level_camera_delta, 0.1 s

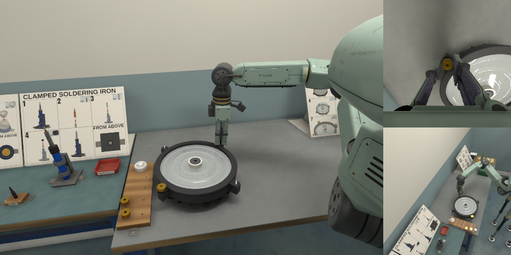R 97 394 642, 0 100 0, 1 0 -100, 24. Base. Camera 493, -2 47 88, 100 4 0

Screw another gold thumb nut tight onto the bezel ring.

R500499500500499500510
